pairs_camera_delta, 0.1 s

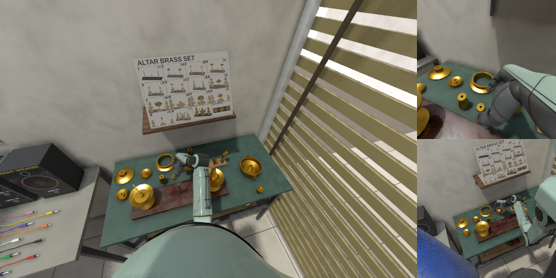R -201 184 892, -48 72 51, -31 -68 66, 41, tips 19 15 149, 19 97 150, 8 53 89, -13 48 79. Base. Head -12 46. Camera 902, 0 -69 -72

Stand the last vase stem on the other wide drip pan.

position x=-31 y=+24 z=+29 rotation rx=+0.5 ry=-2.2 rz=-2.4 grip=+1 thumb thumb_x=+0 thumb_y=+1 thumb_z=+0 index index_x=+0 index_y=+0 index_z=+0 middle middle_x=+0 middle_y=+0 middle_z=+0 ring ring_x=+0 ring_y=+0 ring_z=+0 | base forward=+0 left=+0 turn_left=+0.0
